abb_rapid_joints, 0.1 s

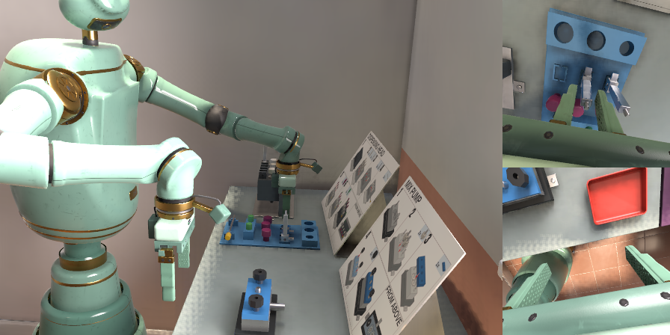R joints 37 85 -41 116 113 -101 60, 367 -436 955, 0 0 -100, 0 -100 0, 110. L joints 66 22 -68 69 95 -107 76, 554 153 859, 0 -1 -100, 0 -100 1, 28. Torso joints 350. Base. Camera 562 -1246 1404, -8 96 -28, 100 9 2
T_ROB_R: MoveAbsJ [37.2,84.6,-40.6,115.7,112.6,-100.5,60.3], vmax, fine, tool0;
T_ROB_R: g_MoveTo 110.0;
T_ROB_L: MoveAbsJ [66.2,21.5,-68.1,69.1,95.1,-106.9,76.5], vmax, fine, tool0;
T_ROB_L: g_MoveTo 28.1;
Set_torso [350.3];
Set_base [0.0,0.0,0.0];

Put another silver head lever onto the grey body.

T_ROB_L: MoveAbsJ [66.2,21.4,-68.1,68.9,95.0,-106.8,76.3], vmax, fine, tool0;
T_ROB_L: g_MoveTo 0.1;
Set_base [0.0,-0.2,0.0];
